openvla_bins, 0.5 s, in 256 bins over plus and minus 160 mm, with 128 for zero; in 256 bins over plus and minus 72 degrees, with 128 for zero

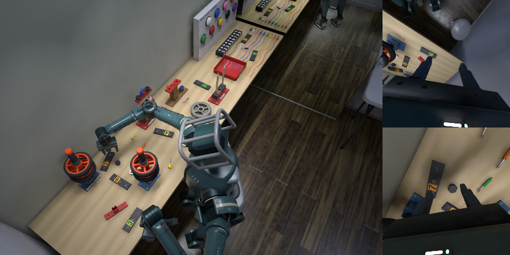R -500 148 1641, -1 55 84, 95 -26 19, 66. L -164 430 1103, -12 56 82, -19 80 -57, 66. Base. Camera 1521, -1 -59 -81

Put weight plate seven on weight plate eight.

110 134 143 123 156 166 153 128 128 128 128 128 128 153 128 128 128
